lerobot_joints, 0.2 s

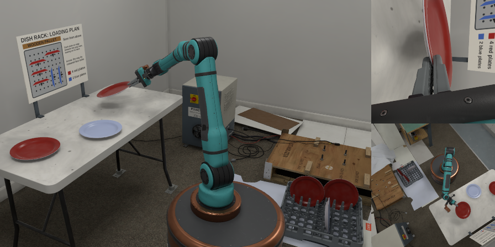R joints 27 12 104 71 55 -13, 824 -201 891, 70 51 -50, 41 29 87, 4. Base. Camera -658 1268 1574, 53 -74 -42, -81 -59 0
{"j1.pos": 27.5, "j2.pos": 12.2, "j3.pos": 104.4, "j4.pos": 70.6, "j5.pos": 55.2, "j6.pos": -13.2, "grip.pos": 3, "forward.pos": 0.0, "left.pos": 0.0, "turn_left.pos": 0.0}

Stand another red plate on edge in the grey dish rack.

{"j1.pos": 33.0, "j2.pos": 10.3, "j3.pos": 104.6, "j4.pos": 68.3, "j5.pos": 55.7, "j6.pos": -10.1, "grip.pos": 0, "forward.pos": 0.0, "left.pos": 0.0, "turn_left.pos": 0.0}
